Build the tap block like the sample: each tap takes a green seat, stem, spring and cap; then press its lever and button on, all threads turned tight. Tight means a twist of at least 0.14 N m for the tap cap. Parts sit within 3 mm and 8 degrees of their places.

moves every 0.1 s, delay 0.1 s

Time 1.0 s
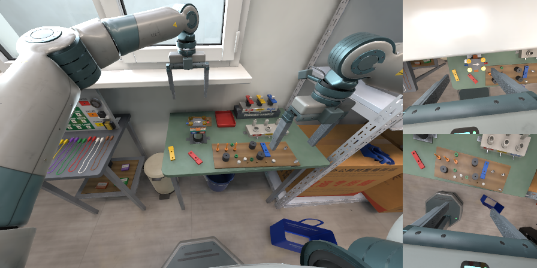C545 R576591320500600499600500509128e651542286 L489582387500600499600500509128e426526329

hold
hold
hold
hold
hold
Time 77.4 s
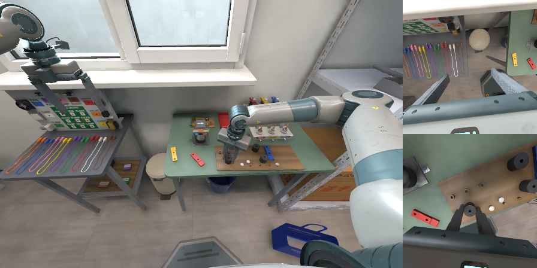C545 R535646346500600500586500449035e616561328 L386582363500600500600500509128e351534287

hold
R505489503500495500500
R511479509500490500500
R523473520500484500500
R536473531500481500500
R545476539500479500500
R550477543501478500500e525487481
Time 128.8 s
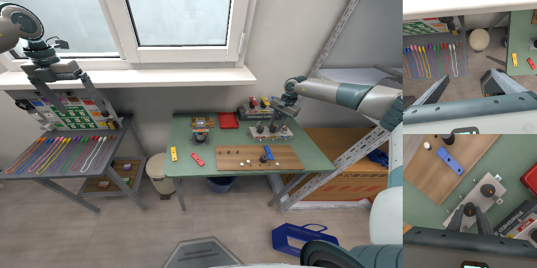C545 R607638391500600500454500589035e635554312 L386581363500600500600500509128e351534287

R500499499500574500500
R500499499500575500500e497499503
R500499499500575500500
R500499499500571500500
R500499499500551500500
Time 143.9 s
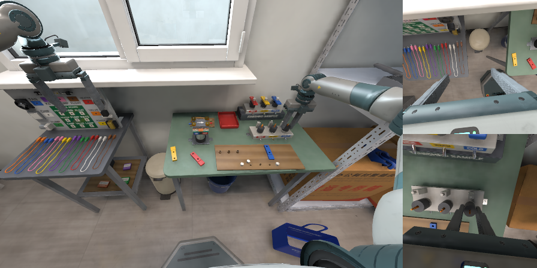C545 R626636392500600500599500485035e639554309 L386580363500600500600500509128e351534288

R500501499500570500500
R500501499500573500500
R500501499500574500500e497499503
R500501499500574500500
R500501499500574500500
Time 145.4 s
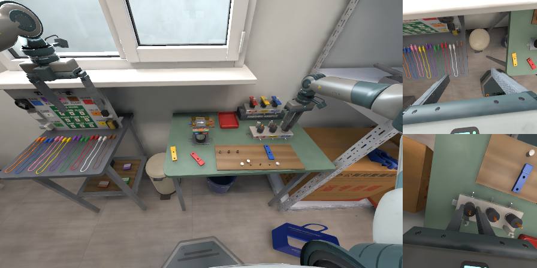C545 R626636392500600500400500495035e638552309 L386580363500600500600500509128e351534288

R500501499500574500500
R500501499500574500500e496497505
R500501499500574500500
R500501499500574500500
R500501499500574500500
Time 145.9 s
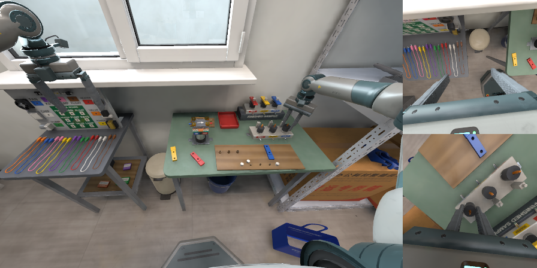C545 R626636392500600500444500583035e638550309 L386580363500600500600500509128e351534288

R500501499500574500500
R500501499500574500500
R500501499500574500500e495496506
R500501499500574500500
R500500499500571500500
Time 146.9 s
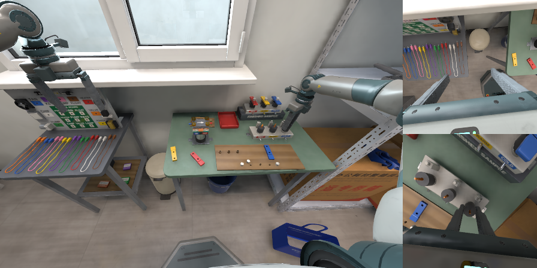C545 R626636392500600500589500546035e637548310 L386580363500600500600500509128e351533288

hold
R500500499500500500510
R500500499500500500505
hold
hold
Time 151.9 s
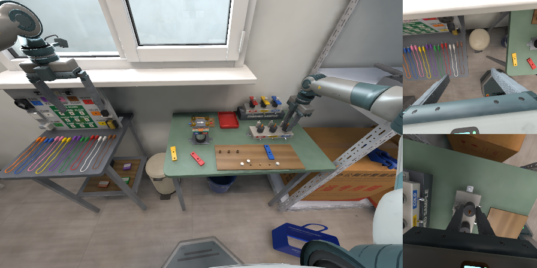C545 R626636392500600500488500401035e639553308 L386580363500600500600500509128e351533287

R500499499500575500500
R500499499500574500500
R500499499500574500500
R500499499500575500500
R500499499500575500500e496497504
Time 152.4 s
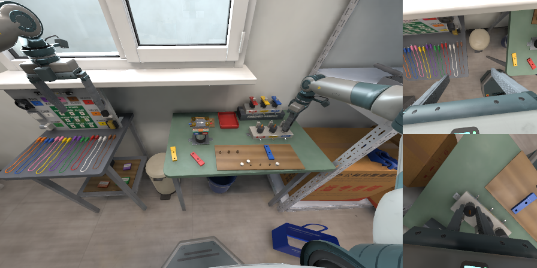C545 R626637392500600500408500461035e639553309 L386581363500600500600500509128e351534287

R500499500500575500500
R500499500500575500500
R500499500500575500500
R500499500500574500500
R500499499500574500500e496496504
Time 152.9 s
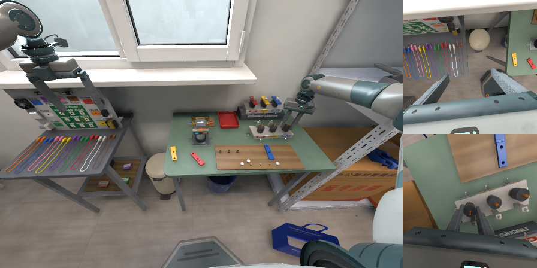C545 R626636392500600500420501560035e638551309 L386580363500600500600500509128e351533288

R500499499501574500500
R500499499501575500500
R500499499501575500500
R500499499501575500500
R500499499501575500500e497497504
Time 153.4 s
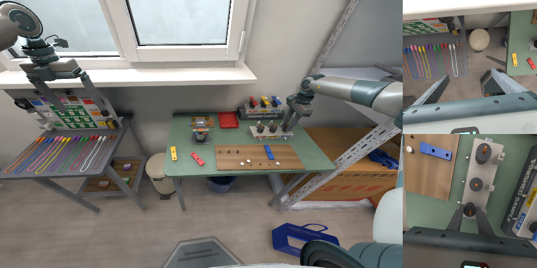C545 R626637392500600500502500600035e638550309 L386580363500600500600500509128e351533287

R500499499500575500500
R500499499500574500500
R500499499500562500500
R500499499500540500500
hold
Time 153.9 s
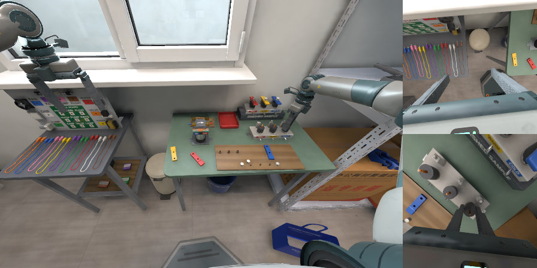C545 R626637392500600500584500554035e637549310 L386580363500600500600500509128e351533287

hold
hold
hold
R500499499500500500510
R500499499500500500506
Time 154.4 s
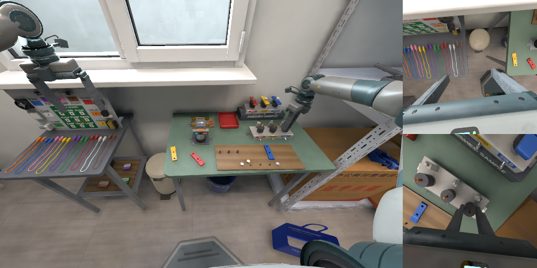C545 R626637392500600500589500545045e637549310 L386580363500600500600500509128e351534287

hold
hold
R500499499501496499500
R500499499501477499500
R500499499500454500500e497499502
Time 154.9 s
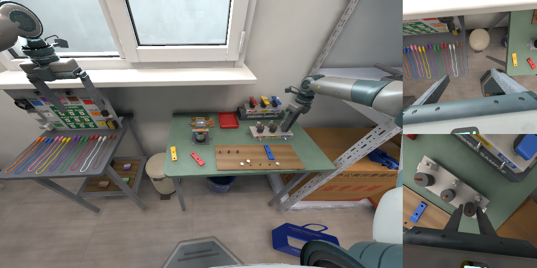C545 R626637392500600500588500547041e637549310 L386580363500600500600500509128e351534287

R500499499500437500500
R500498499500429500500
R499498499500427500500
R500499499500426500500
R500499499500426500500
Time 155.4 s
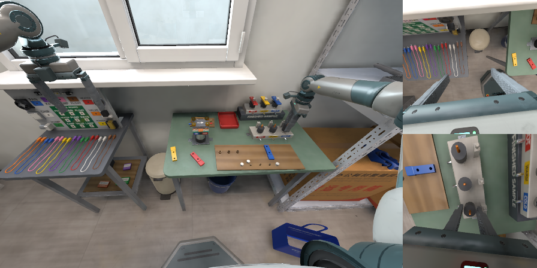C545 R626637392500600500519500598041e638550309 L386581363500600500600500509128e351534287

R500499499500426500500
R499499499501425500500e499502501
R500499499501425500500
R500498499500425500500
R500498499500426500500
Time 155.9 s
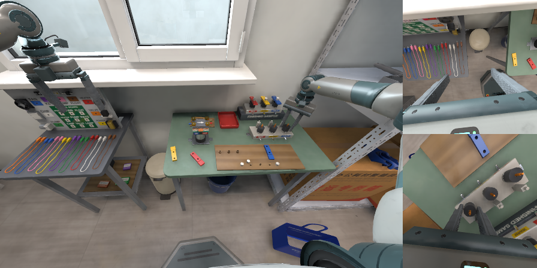C545 R626637392500600500418500558041e638551309 L386580363500600500600500509128e351533287

R500499499500426500500
R500499499500426500500
R500499498500425500500e498503503
R499499499500425500500
R499498499500425500500
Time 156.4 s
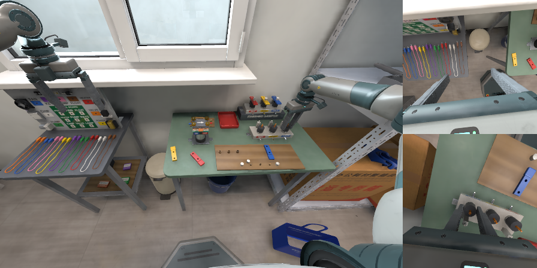C545 R626637392500600500405500468041e638552309 L386580363500600500600500509128e351533287

R500499499500426500500
R500499499500426500500e498503502
R500499499500426500500
R500499499500425500500
R499499499500425500500
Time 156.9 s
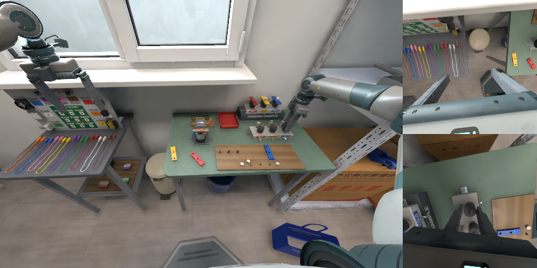C545 R626637392500600500491500400041e638554309 L386580363500600500600500509128e351533287

R499499499500425500500e497500503
R499498499500426500500
R500498499500426500500
R500498499500426500500
R500499499500426500500
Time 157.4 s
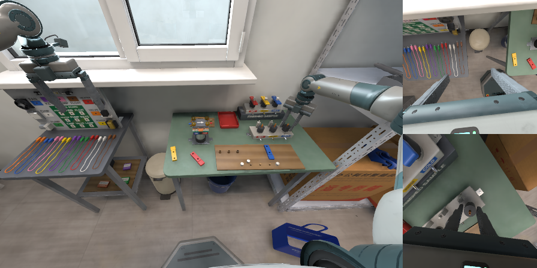C545 R626637392500600500581500442041e639554308 L386580363500600500600500509128e351533287

R500499499500429500500
R500499499500448500500
R500499499500471500489
hold
hold
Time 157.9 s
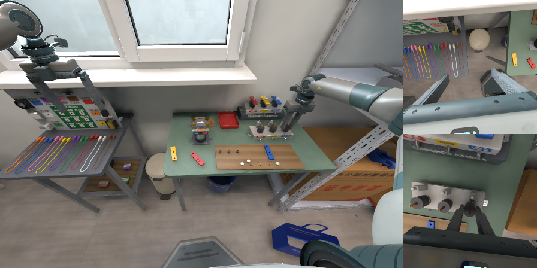C545 R626637392500600500600500503035e639555308 L386580363500600500600500509128e351533287

hold
R500499499500504500494
R500499499500523500500e497496502
R500499499500546500500
R500499499500563499500
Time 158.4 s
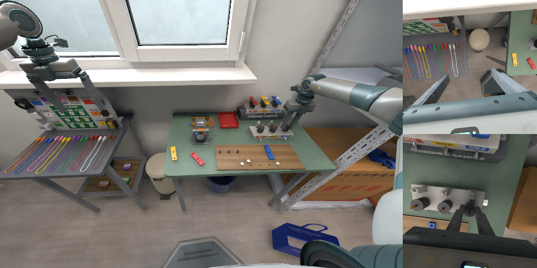C545 R626637392500600500600500492035e639555308 L386580363500600500600500509128e351533287

R500500499500571500500
R500500499500573500500
R500499499500574500500
R500499499500574500500e497498503
R500499499500574500500
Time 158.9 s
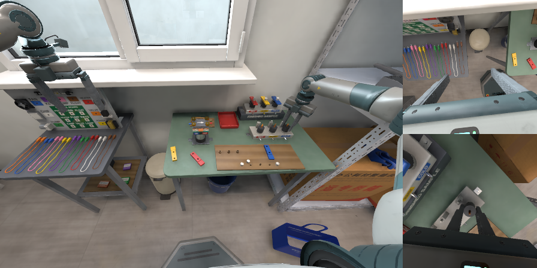C545 R626637392500600500539500408035e639554309 L386580363500600500600500509128e351533287

R500499499500575500500
R500500499500575500500
R500500499500575500500e496498505
R500500499500574500500
R500499499500574500500
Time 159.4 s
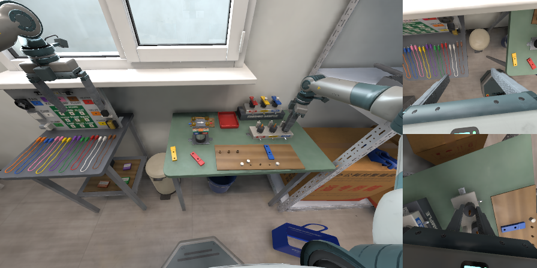C545 R626637392500600500448500415035e639553309 L386580363500600500600500509128e351533288

R500499499500575500500
R500500500500575500500e496496503
R500500500500575500500
R500500500500574500500
R500500500500575500500
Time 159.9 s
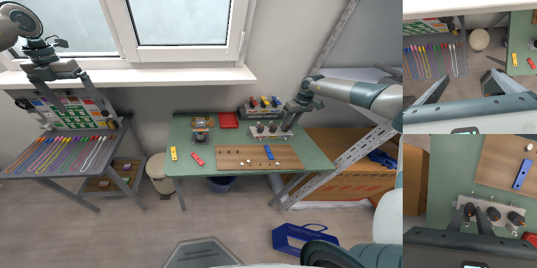C545 R626637392500600500400500502035e638552309 L386580363500600500600500509128e351534288

R500500500500575500500
R500499500500575500500
R500500500501574500500e497496503
R500500500501574500500
R500500499501574500500
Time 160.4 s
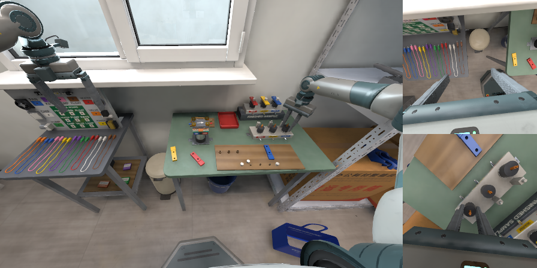C545 R626637392500600500461500592035e638551310 L386581363500600500600500509128e351534288

R501500499500575500500
R501500499500575500500
R501500499500575500500e497497502
R500500499500575500500
R500500499500571500500
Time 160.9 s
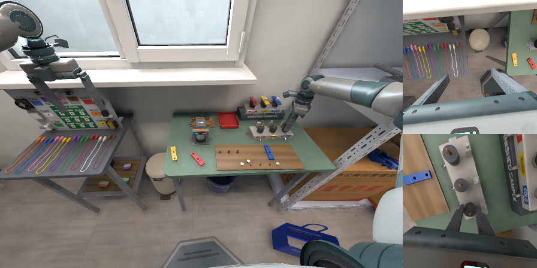C545 R626637392500600500560500580035e638550310 L386580363500600500600500509128e351534288

R500500499500551500500
R500499499500529500500
hold
hold
hold
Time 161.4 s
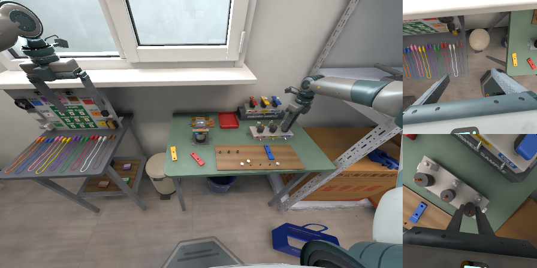C545 R626637392500600500589500545035e637549310 L386580363500600500600500509128e351533287

hold
R500499499500500500510
R500499499500500500506
R500499499
hold
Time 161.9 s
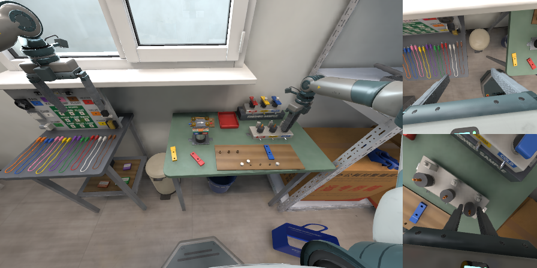C545 R626637392500600500589500545041e637549310 L386580363500600500600500509128e351533287

R499499499500488500500
R499499499500466500500
R500499499501445500500e498501503
R500498499501433500500
R500498499501429500500
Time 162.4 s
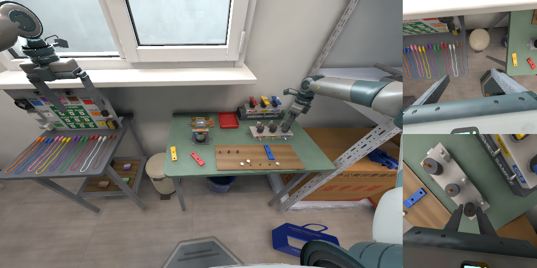C545 R626638392500600500566500575041e637550310 L386580363500600500600500509128e351533287

R500498499500428499500
R500499499500427499500
R500499499500427500500
R500499498500427500500
R500499499500427500500e498503502
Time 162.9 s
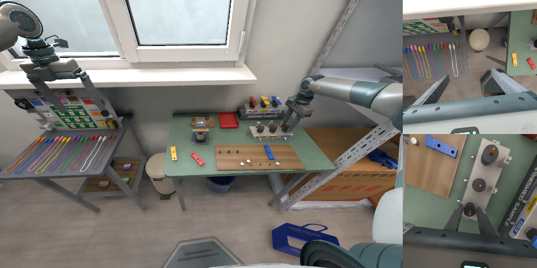C545 R626637392500600500470500596041e638551309 L386580363500600500600500509128e351534287

R500498499501427500500
R500498499500427500500
R500498499500439500500
R500499499500461500500
R500500499500482500489
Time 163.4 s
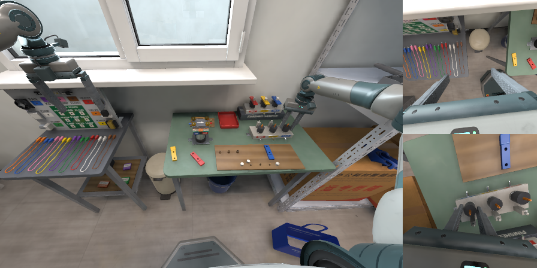C545 R626637392500600500403500526041e638552309 L386580363500600500600500509128e351533287

hold
R500499499
hold
R500499499500510500493
R500499499500528500504e497497502
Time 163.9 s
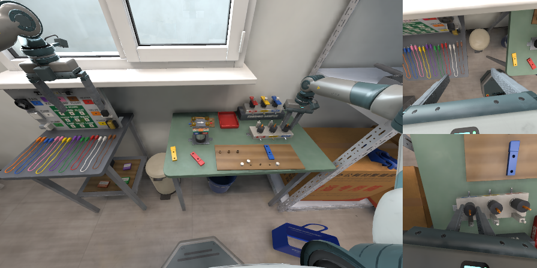C545 R626637392500600500403500523035e638552309 L386580363500600500600500509128e351533287

R500499499500545500500
R500499499500555500500
R500499499500559500500
R500499499500560500500
R500499499500560500500
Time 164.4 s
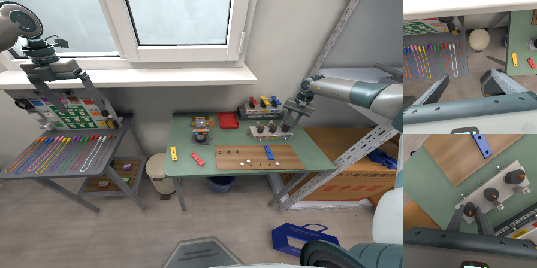C545 R626638392500600500435500576035e638552309 L386581363500600500600500509128e351534287

R500499499500560500500e496495503
R500499499500559500500
R500499499500557500500
R500499499500553500500
R500499499501547500500
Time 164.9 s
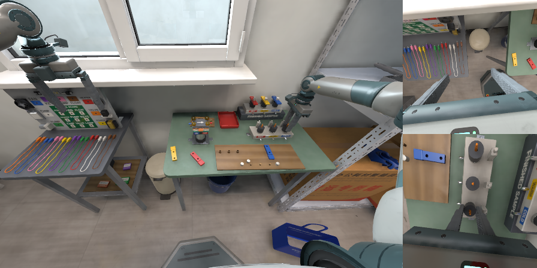C545 R626637392500600500511500599036e638550310 L386580363500600500600500509128e351533287

R499499499500536500500
R499499499500522500500
hold
hold
hold
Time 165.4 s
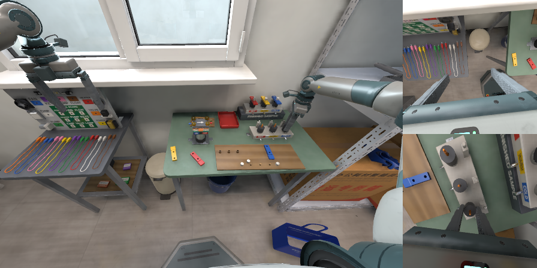C545 R626637392500600500547500588035e638549309 L386580363500600500600500509128e351533287

hold
R500499499500514500500
R500499499500524500500
R500499499500523500500
R499499499500515500500
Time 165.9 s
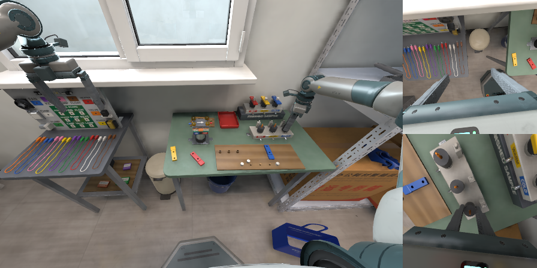C545 R626637392500600500561500579036e638549309 L386580363500600500600500509128e351533288

hold
hold
R500499499
hold
R500499499500501500510
R500499499500501500506
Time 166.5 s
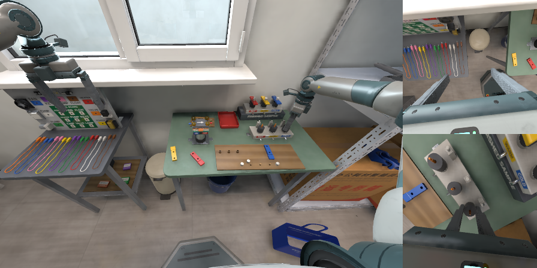C545 R626637392500600500565500576035e638549309 L386580363500600500600500509128e351533287

hold
hold
R499491499500496500500
R499477499500489500500
R496465498500480500500
R490459496500473500500
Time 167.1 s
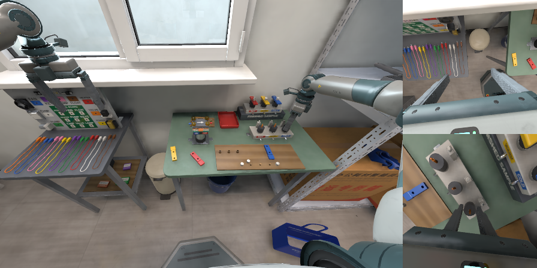C545 R626635392500600500563500578041e638548309 L386580363500600500600500509128e351533287

R476465492500468500497
R458479487500464500500e498486499
R443491483500462500500e495490504
R434498480500461500500
R430501479500460500500
